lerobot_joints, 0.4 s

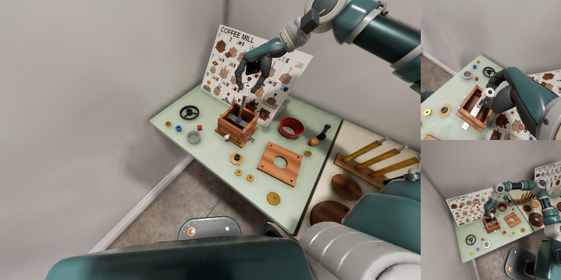R joints 110 61 -98 98 128 -68 -18, 496 -152 231, -25 17 -95, 55 84 0, 24, tips 15 27 124, 23 65 125, 6 67 125, -10 43 56, -22 42 51. Torso joints 565. Base. Camera 122 -9 513, 54 -3 -84, -7 -100 0
{"j1.pos": 109.9, "j2.pos": 60.6, "j3.pos": -98.1, "j4.pos": 97.6, "j5.pos": 128.5, "j6.pos": -67.9, "j7.pos": -17.6, "grip.pos": 25, "thumb_x.pos": 15.2, "thumb_y.pos": 27.3, "thumb_z.pos": 124.0, "index_x.pos": 23.1, "index_y.pos": 65.2, "index_z.pos": 124.7, "middle_x.pos": 6.2, "middle_y.pos": 67.2, "middle_z.pos": 125.1, "ring_x.pos": -10.1, "ring_y.pos": 43.4, "ring_z.pos": 55.6, "little_x.pos": -22.0, "little_y.pos": 42.1, "little_z.pos": 51.1, "t1.pos": 565.2, "forward.pos": 0.0, "left.pos": 0.0, "turn_left.pos": 0.0}

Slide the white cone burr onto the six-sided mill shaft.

{"j1.pos": 111.6, "j2.pos": 60.0, "j3.pos": -99.2, "j4.pos": 96.9, "j5.pos": 129.3, "j6.pos": -68.8, "j7.pos": -17.2, "grip.pos": 9, "thumb_x.pos": 14.7, "thumb_y.pos": 37.9, "thumb_z.pos": 121.5, "index_x.pos": 23.1, "index_y.pos": 61.2, "index_z.pos": 123.8, "middle_x.pos": 6.8, "middle_y.pos": 60.8, "middle_z.pos": 123.2, "ring_x.pos": -10.4, "ring_y.pos": 43.1, "ring_z.pos": 55.5, "little_x.pos": -21.5, "little_y.pos": 41.6, "little_z.pos": 52.0, "t1.pos": 565.8, "forward.pos": 0.0, "left.pos": 0.0, "turn_left.pos": 0.0}
